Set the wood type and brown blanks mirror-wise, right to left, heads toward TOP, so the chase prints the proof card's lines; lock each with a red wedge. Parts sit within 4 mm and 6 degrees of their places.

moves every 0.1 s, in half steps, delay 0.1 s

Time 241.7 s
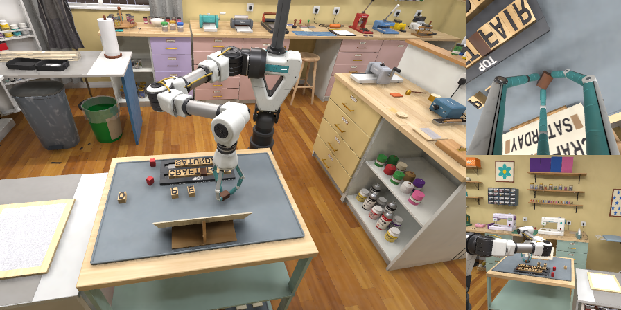C539 R500670409500600500565500424033t500486700i523513700m476513700e439610476

Rt500506500
Rt500502499i497499499m504498499
Rt500504498i492496498m509495498
hold
Rt500505498i492496498
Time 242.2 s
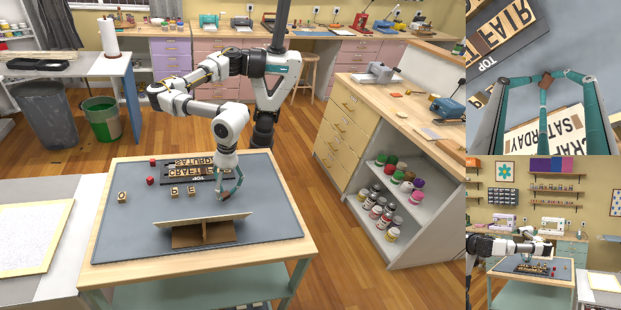C539 R500670409500600500565500424028t500490699i522512699m477512700e439610476

Rm508497498
Rt500504499
hold
R502494504
R498474505
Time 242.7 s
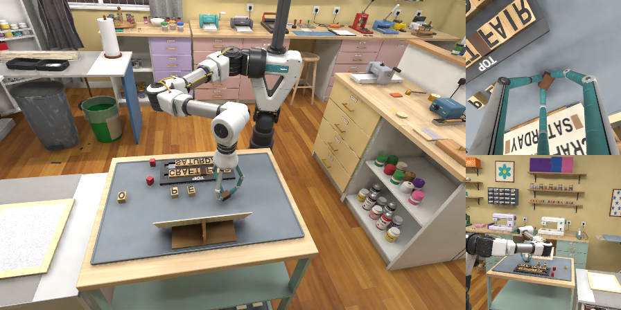C539 R500670409500600500565500424028t500491699i522512699m477512700e439610476

R489452509500498500500
R461436526501484497500
R431436547503468497500
R402454564504450494500
R386474574504436494500
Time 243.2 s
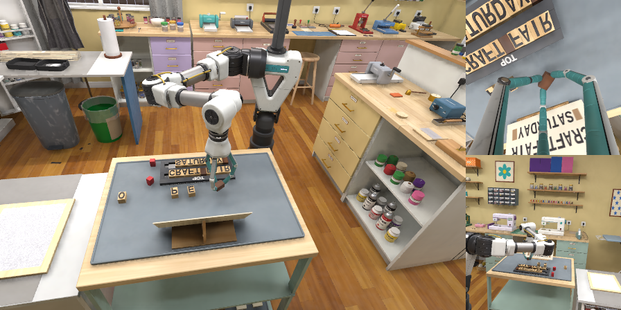C539 R490659415502600501577499436028t500491699i522512699m477512700e430605484

R381492576506428493500e429488600
R381496576508424494500e436486601
R383496575509422496500
R385498576509424496500
R387500575510432498500
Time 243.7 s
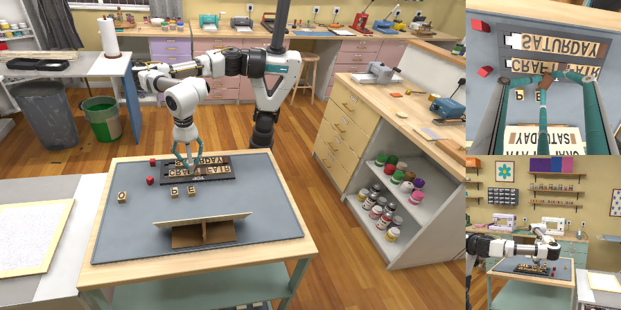C539 R462658432504600508599497488028t500491699i522512699m477512700e416603506

R392504571508442499500
R413512559506460499500
R438518543503476501500
R468514526
hold
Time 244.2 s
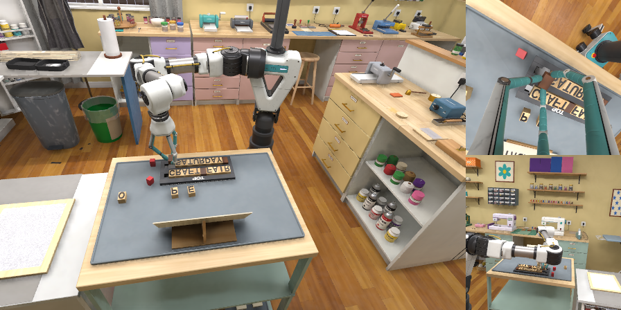C539 R444661444502599513599496517028t500491699i522512699m477512700e411602521

R499500503
hold
hold
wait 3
R505508502
R506518504499498498500t500503499i491497498m509497498
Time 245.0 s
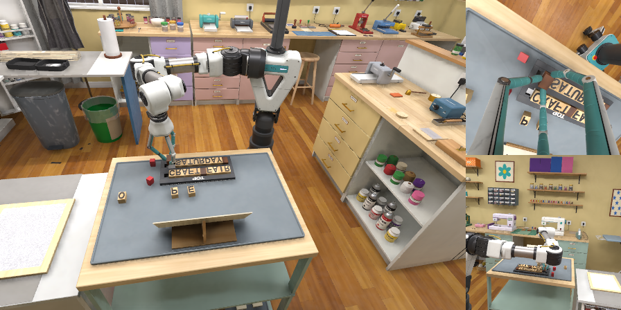C539 R444662444502599513599496517028t500491699i522512699m477512700e411602521

R509524505
R509522505
R509514500498500501500
R507506497
R504504500491500500500
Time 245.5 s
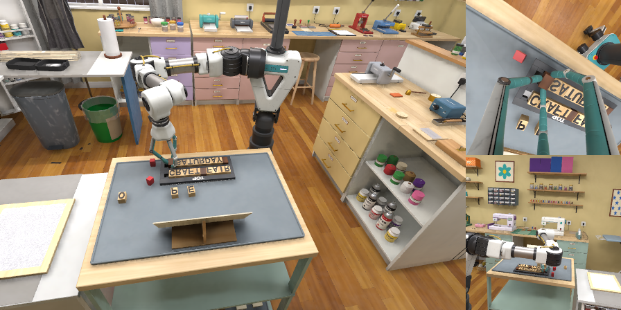C539 R445667444502599512598496518028t500491699i522512699m477512700e411603521

R503506507483500497500
R501508513480500496500
R503508512483500497500
R502506505488500499500
hold
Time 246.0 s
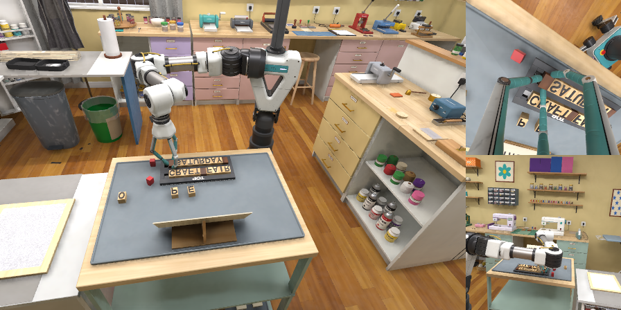C539 R445669445504600501598496518027t500491699i522512699m478512700e409602530

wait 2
R503498501t500502499i494498498m506498498
R503496501t500501500i498499500m502499500
Rt500499500i501500500m499500500
R502494504i501501500m499501500
R502490504t500498500i502501500m499501500
R502486504t500497500i502501500m498501500
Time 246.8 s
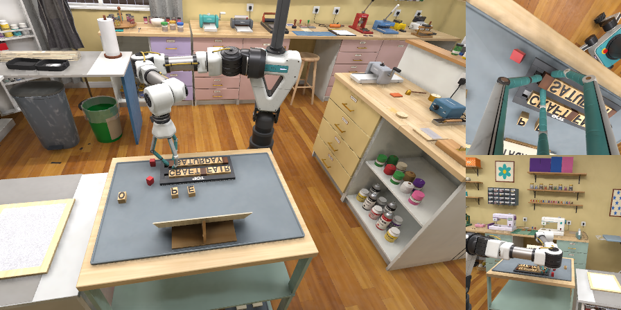C539 R445669445504600500598496518031t500490699i524513699m476513700e409602531

R503478501t500492500i505503500m496503500
R501472502t500482500i509506500m491506500
R488462503t500481500i509506500m491506500
R475460507500506500500i505503500m495503499
R467466509501530502500i500501500m500500499
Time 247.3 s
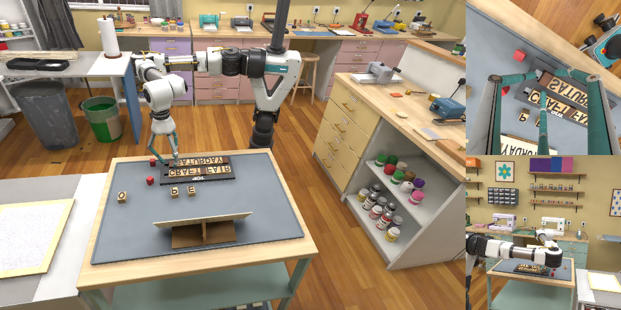C539 R444663445504600500598496518059t500469699i533519699m467519700e409600531

R469480510501560502500i498499500m503499500
R473490508502586504500i497498500m504498500
R476494506502600504500i496498500
R479496507501604502500i497498500
R481496506501606502500
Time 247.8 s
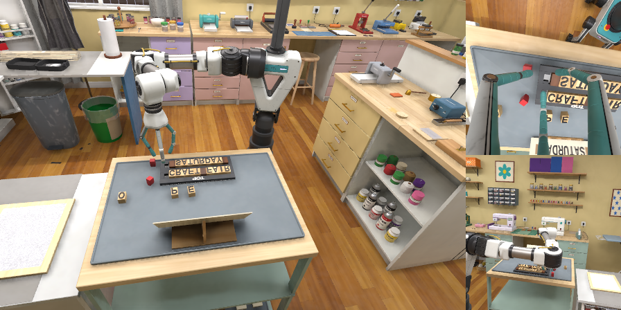C539 R437660446502600499594498465055t500467699i530518699m470517699e408600535

R481498506503608501500
R480498505503608501500
R478498505503602501500
R476500506503592501500
R473504508503568501500
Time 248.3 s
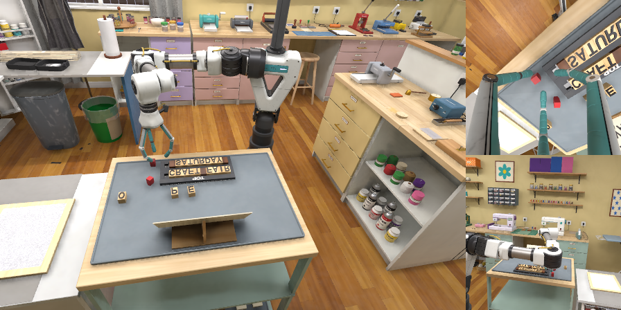C539 R432660447501600499539499408055t500467699i529517699m471517699e408599536

R473510508501544502500
R481508506
R493502503500508500500
R501498502
hold
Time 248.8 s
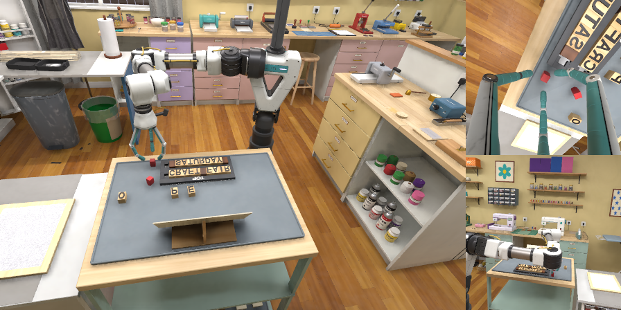C539 R427662448500600500513500401055t500467699i529517699m471517699e408599538

hold
R503516503t500502500i498499500m502499500
R502532504t500504500i496498500m504498500
R502534504i496498500
R501522502t500504500i496498500m504498500
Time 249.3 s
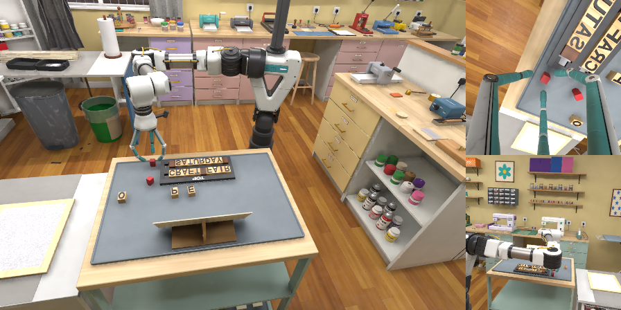C539 R427666448500600501513500401049t500470699i527515699m473516699e408600538

Rt500504500i496498500m504498500
Rt500504500i496498500m504498500
Rt500504500i496498500m503498500
Rt500504500i496498500m503498500
Rt500504500i496498500m503498500
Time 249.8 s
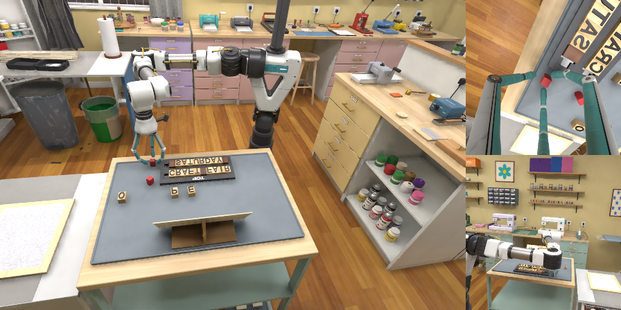C539 R427668448500600500513500401036t500476699i521512699m478513699e408600538

Rt500504500i496498500m503498500
Rt500504500i496497500m503498500
Rt500504500i496497500m503498500
Rt500504500i496497500m503498500
Rt500504500i496498500m503498500
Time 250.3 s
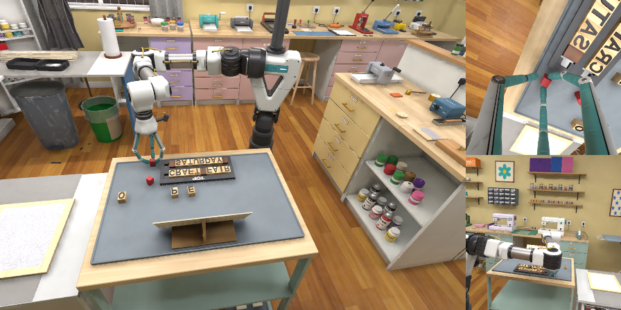C539 R427668448500600500513500401024t500482699i515508699m483510699e408600538

Rt500504500i500501500m504498500
Rt500504500i500501500m499501500
Rt500504501
Rt500504501
Rt500504500
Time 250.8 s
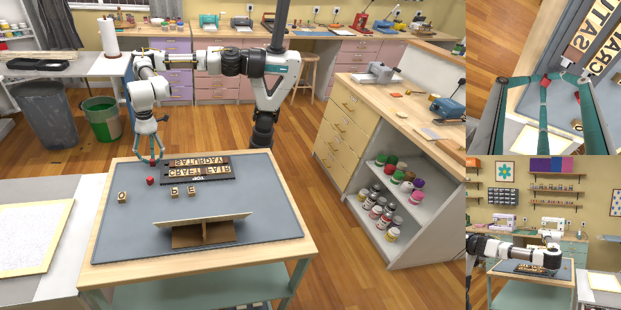C539 R427668448500600500513500401020t500489700i515509700m483510699e408600538

Rt500506500
Rt500506500
Rt500505500
Rt500503498i494496498m506497499
R503494501t500501500i497498500m502499500
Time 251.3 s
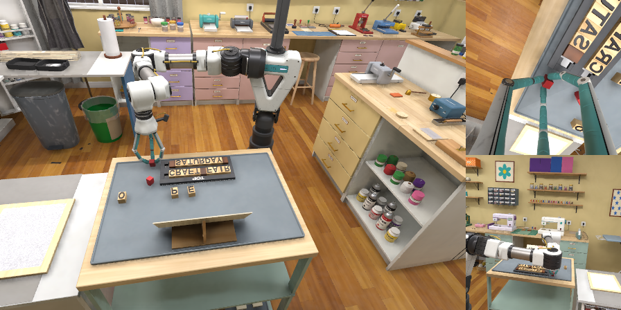C539 R427668448500600500513500401014t500497700i515509700m482510699e408600538

R504474500i499500500m500501500
R506454499500496500500t500505499i495498499m504498499
R508446499499470498500t500506498i493496497m507496498e498490496
R512450497500440496500t500506498i492496497m508495498e500490491
R514460496500414491500e502492484
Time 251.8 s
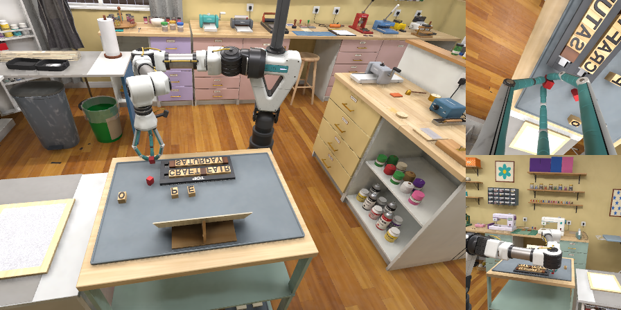C539 R428661448501600500523500403010t500499699i513507699m484509699e408599537

R516468493502402490500
R520476491504396489500t500502499m508498498
R524482489507394490500i492497498
R527488488507392492500
R528494485508394494500i492498498
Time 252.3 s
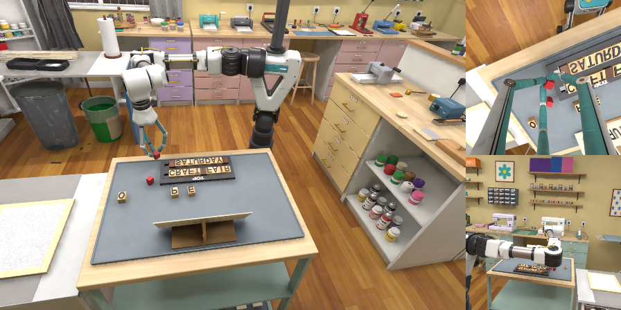C539 R432655446507600506584498446009t500500699i513506699m484508699e409599529

R531500486509398496500m508499497e510506449
R531506486509408496500
R530514489506432499500
R525522491504458500500m508498498
R515520495500480500500
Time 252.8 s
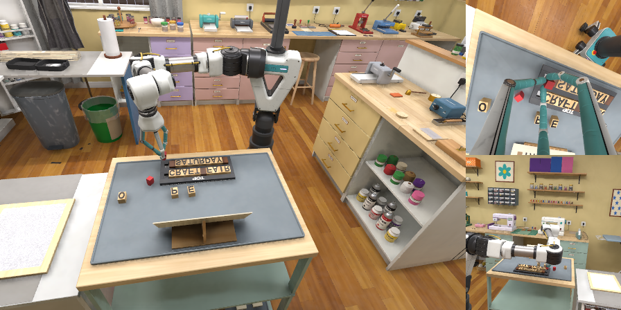C539 R437657444502599516599496511009t500501698i513506699m484509699e412601519

R508510499500492500500i492499497
hold
Rt500501500
Ri492499498
hold
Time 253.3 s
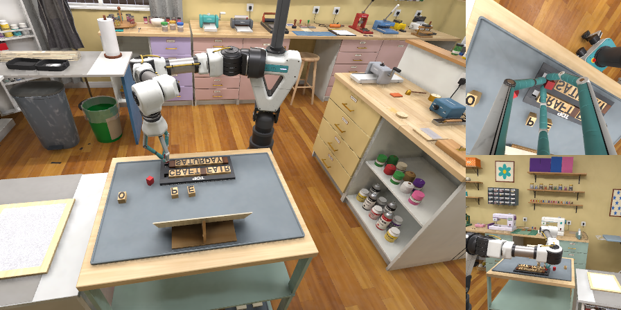C539 R439659443501599516599496516010t500501699i513507699m484509699e412602518

hold
Ri491499498m509498498
hold
hold
R499498503500504491500
R493498503503510483500
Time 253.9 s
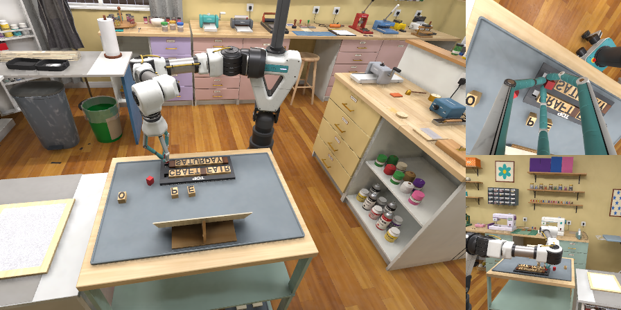C539 R439659443501599516599496516010t500501699i513507699m484509699e412602519

R489500505503514477500
R489500505503514477500
hold
R499496503501504493500
hold
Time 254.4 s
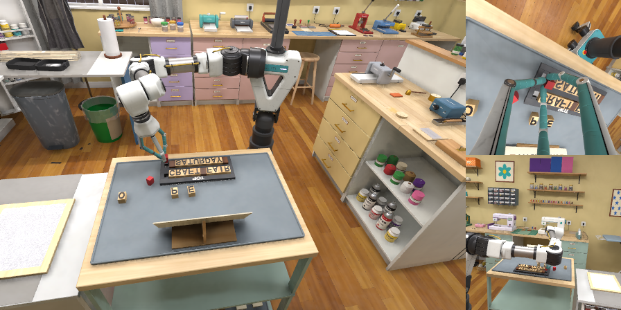C539 R437660444517597518598481508010t500501699i513507699m484509699e411601521

hold
hold
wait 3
R501510502
R500524500499502498500t500500499
R501530502
